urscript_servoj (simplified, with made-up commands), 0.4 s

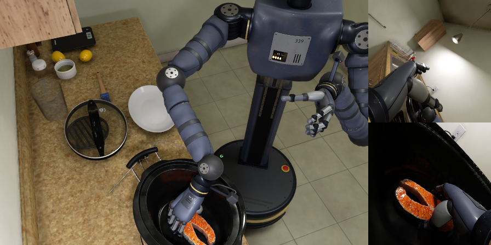R joints 81 28 -100 67 -132 66 -94, 708 -223 66, 2 -1 -100, 86 -51 2, 71, tips 16 -2 124, 21 85 125, 4 82 125, -13 80 122, -28 81 109. L joints 33 17 -35 141 -9 -65 118, 491 19 430, 53 -84 8, -82 -54 -19, 96, tips 15 12 123, 21 -106 124, 4 -106 125, -13 -107 122, -28 -104 102. Torso joints 806. Camera 1141 -123 1082, -63 -16 -76, -24 97 -1
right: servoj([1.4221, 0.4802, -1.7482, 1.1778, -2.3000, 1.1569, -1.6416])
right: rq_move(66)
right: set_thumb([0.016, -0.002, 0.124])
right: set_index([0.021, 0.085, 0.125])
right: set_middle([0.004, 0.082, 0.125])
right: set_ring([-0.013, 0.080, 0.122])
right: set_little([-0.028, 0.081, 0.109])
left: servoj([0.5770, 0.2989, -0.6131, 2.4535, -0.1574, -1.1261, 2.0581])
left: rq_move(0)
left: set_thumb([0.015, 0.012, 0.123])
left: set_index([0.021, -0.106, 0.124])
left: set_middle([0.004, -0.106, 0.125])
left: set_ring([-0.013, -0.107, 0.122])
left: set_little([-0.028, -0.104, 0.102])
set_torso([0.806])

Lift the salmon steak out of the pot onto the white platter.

right: servoj([1.4178, 0.4772, -1.7485, 1.1715, -2.2956, 1.1545, -1.6439])
right: rq_move(150)
right: set_thumb([0.016, 0.023, 0.124])
right: set_index([0.021, 0.074, 0.125])
right: set_middle([0.004, 0.081, 0.124])
right: set_ring([-0.012, 0.079, 0.121])
left: servoj([0.5783, 0.2980, -0.6133, 2.4492, -0.1567, -1.1242, 2.0583])
